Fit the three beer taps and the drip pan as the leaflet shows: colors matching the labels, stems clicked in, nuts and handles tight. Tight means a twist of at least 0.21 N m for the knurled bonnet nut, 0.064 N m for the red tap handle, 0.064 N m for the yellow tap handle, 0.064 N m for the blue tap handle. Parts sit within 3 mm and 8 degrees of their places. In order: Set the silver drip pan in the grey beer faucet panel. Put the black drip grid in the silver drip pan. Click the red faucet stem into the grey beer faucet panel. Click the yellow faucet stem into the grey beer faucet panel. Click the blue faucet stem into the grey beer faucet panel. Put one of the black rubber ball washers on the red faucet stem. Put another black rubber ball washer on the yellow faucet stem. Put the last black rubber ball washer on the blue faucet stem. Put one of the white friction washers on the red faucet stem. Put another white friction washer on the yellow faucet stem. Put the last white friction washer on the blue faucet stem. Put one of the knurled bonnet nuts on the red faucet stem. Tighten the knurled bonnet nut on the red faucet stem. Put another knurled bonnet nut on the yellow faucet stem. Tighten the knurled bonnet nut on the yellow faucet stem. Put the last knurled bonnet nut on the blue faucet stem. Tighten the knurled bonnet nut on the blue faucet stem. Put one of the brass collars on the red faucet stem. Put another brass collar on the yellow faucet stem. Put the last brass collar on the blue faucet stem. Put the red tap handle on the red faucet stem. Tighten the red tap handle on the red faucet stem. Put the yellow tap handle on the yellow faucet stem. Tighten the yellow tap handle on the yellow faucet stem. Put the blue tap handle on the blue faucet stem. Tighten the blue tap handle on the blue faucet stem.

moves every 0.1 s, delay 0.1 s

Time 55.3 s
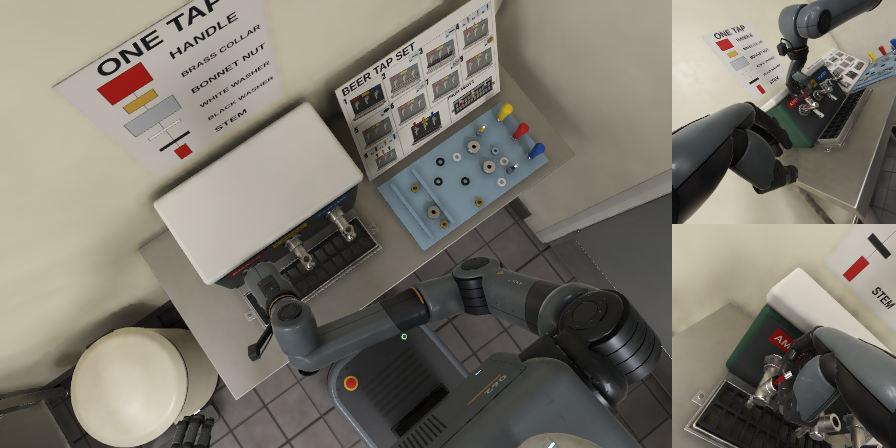C579 R464783271497600504442495582000t517534607i524553608m506544566r487542559e567746269 L436783198504585553494553416022t517473623i525434624m506434625r486434621e498724114

Rt503515493i499487492m500501498r500501498
R501508501t504517492i499485490
R500504501t504518492i499484490
R500501501
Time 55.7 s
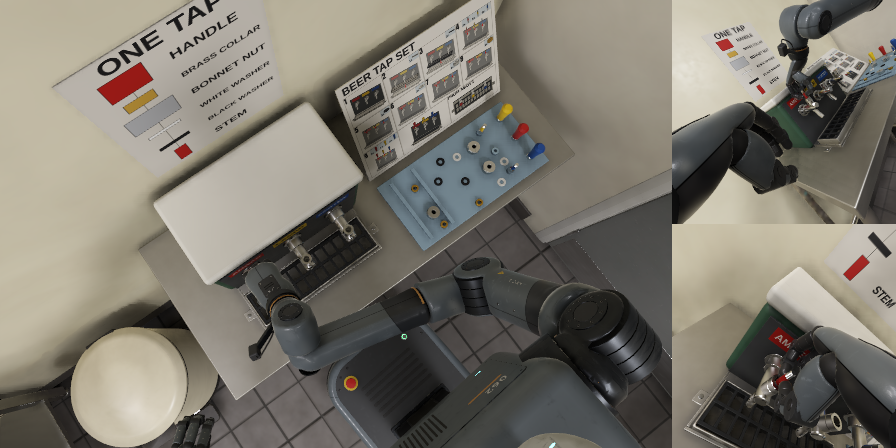C579 R464784271496600504442495582000t517534607i524553608m506545564r486543557e568746269 L436783198504585553494553416022t517473623i525434624m506434625r486434621e498724114

R500497501t504518491
R500495501
R500495501
hold
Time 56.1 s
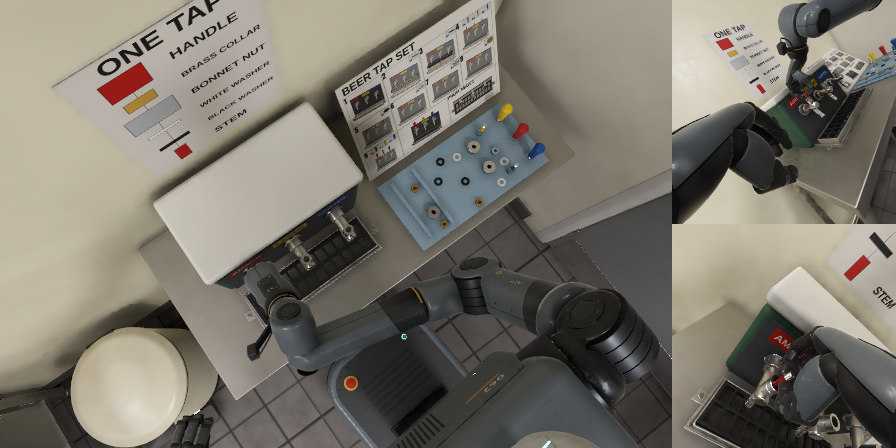C579 R464783271498600504442496582000t517534608i524552609m506545564r486543557e567746269 L435783198505585553494553415022t517473623i525434624m506434625r486434621e498724114

hold
Rt502510495i499492494
R501498501t500500499i500499500
Rt500499500i500501500
R501497500t500498500i500502500
R501490500t500498500i500502500
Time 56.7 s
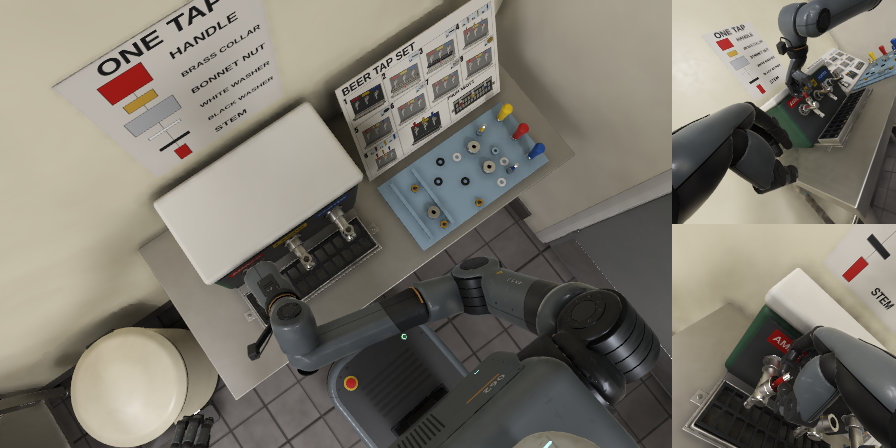C579 R464782271497600504442495582000t516532608i524553610m506545564r486543557e567746269 L435783198505585553494553415022t517473623i525434624m506434625r486434621e498724114

R502484500t500501500i500500499e499498505
R513485505t501496500i501506500m500500501r500500501
R526490511t501491500i501512500m500499505r500499505
R539497516499500500500t501493500i501511500m500500506r500498506
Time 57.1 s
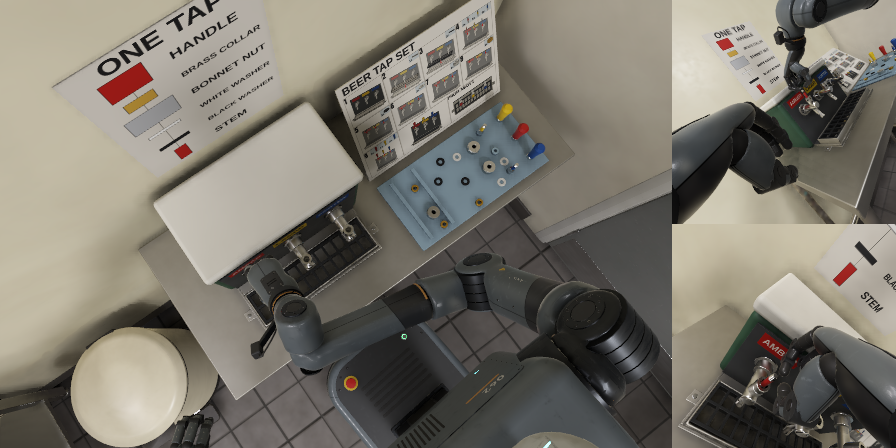C579 R468777273497600504442495582004t517530608i525557609m506545564r486543558e569746271 L435783198505585553494553416022t517473623i525434624m506434625r486434621e498724114

R547503520t500498499m500500506r500498507
R551505521m500500506e552501512
R550506521500500499500r500500503
R549506521m500499503r500500502
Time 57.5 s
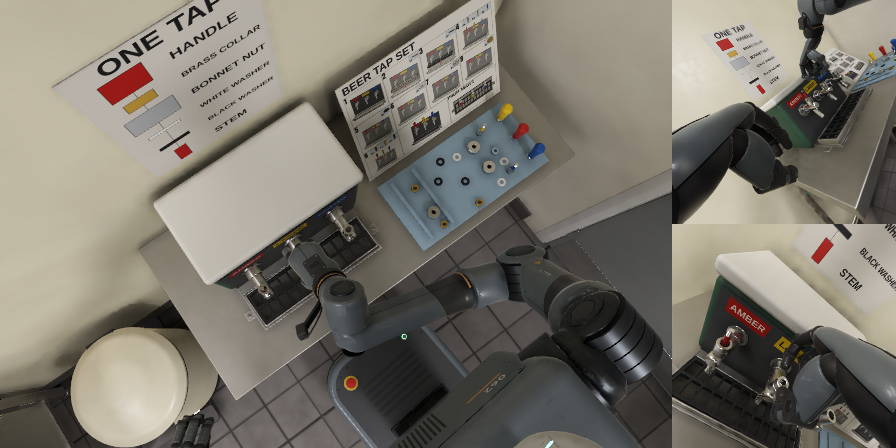C579 R488777281497600503442495582013t517526607i526566609m506544573r487540565e588748275 L436783198505585553494553416022t517473623i525434624m506434625r486434621e498724114

R549506522499500499500
R548506523499500499500e552485506
R547507525e551480507
R546507528e549476505
